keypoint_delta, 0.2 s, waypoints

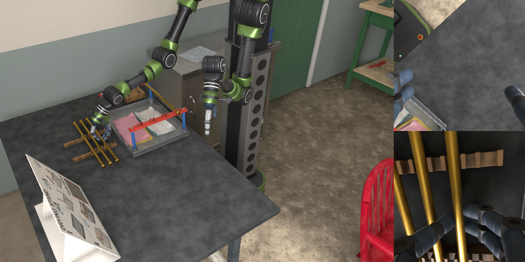R -482 1090 1379, -10 99 -7, 82 12 56, 6, tips 0 -12 144, 12 12 146, -12 11 147. L 51 840 1162, 0 100 0, -18 0 -98, 113, tips 0 66 146, 12 -64 146, -12 -64 147. Base. Camera 1918, 0 61 80, 100 0 0

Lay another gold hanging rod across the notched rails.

R500499500504501503494499496t500513493i500487495m500486494 L500500500500500500500500500t500499500i500500500m500500500 B500500500
